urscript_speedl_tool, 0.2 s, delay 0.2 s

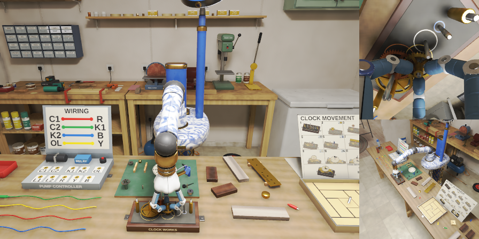R -45 587 624, -1 100 -1, 16 0 -99, 18, tips 0 -18 132, 14 8 132, -14 8 133. Base. Camera 651, 0 38 93, 100 0 0

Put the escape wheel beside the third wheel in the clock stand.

speedl(in_tool([0.000, 0.001, -0.037, 0.00, 0.00, 0.00]), a=5)
rq_move(213)
set_thumb([0.000, -0.017, 0.000])
set_index([0.016, 0.010, 0.000])
set_middle([-0.014, 0.009, -0.005])
set_base([0.000, 0.000, 0.00])
